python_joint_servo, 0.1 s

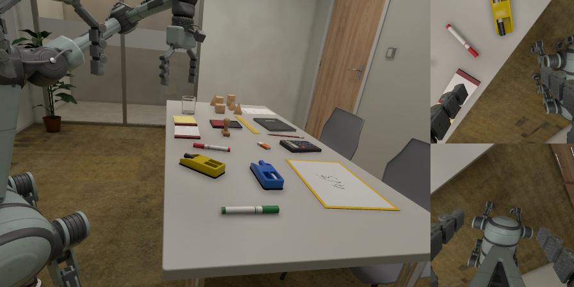R joints 124 8 -89 78 -58 102 -107, 477 68 290, 0 0 -100, 0 -100 0, 115. L joints 25 120 -8 106 122 -100 13, 352 477 238, -2 0 -100, 4 -100 0, 116. Torso joints 227. Camera 903 -127 352, -51 79 -35, 81 57 10
right.servo_j([2.169, 0.139, -1.551, 1.353, -1.005, 1.784, -1.860])
right.gripper.move(0.115)
left.servo_j([0.430, 2.088, -0.144, 1.857, 2.125, -1.747, 0.225])
left.gripper.move(0.116)
torso.move(0.227)

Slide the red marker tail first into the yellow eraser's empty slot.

right.servo_j([2.169, 0.138, -1.551, 1.352, -1.005, 1.785, -1.860])
right.gripper.move(0.076)
left.servo_j([0.354, 2.053, -0.181, 1.796, 2.071, -1.710, 0.258])
left.gripper.move(0.076)
